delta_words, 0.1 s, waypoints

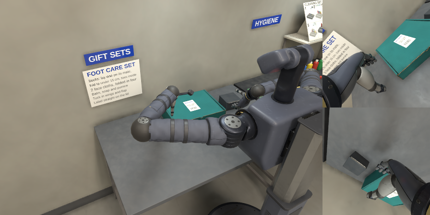R 461 824 1241, -37 22 90, 8 98 -20, 79, tips 15 0 125, 21 94 126, 4 94 126, -13 94 122, -27 96 107. L 27 771 1074, -2 99 12, 15 12 -98, 84, tips 15 3 124, 21 -96 126, 4 -96 125, -13 -97 122, -28 -97 106. Base. Camera 1809, -2 58 81, 100 3 0

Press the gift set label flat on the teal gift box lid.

R away 1 close 1t500500500i500500500m500500500r500500500l500500500 L left 7 up 2 near 20 tipaway 1 ccw 2 open 6t500503500i500498500m500497500r500498500l500497499 B500500500
